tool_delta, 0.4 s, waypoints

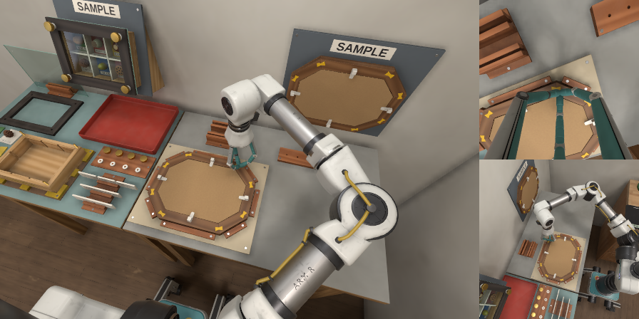R 3 683 427, 0 100 0, 40 0 -91, 0, tips 0 -3 199, 4 4 199, -4 4 199. Base. Camera 1583, 1 84 55, 100 -1 0

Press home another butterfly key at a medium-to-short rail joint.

R511569494500500474500t500504499i496496498m504497498 B500500500
